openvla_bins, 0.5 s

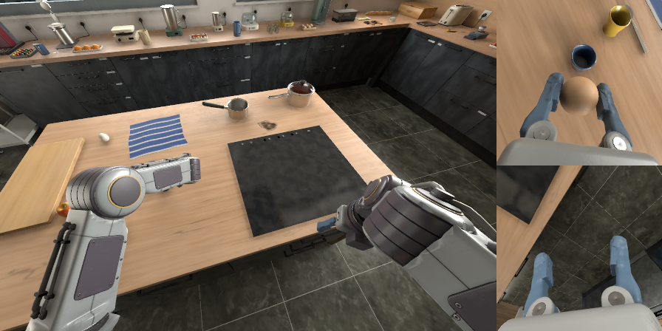R 215 158 385, 0 59 80, 93 29 -21, 72. L -325 63 667, -61 27 75, 36 -75 56, 39. Base. Camera 683, 0 -59 -80

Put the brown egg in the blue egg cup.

128 128 128 128 128 128 255 122 126 131 129 126 130 131 128 128 128
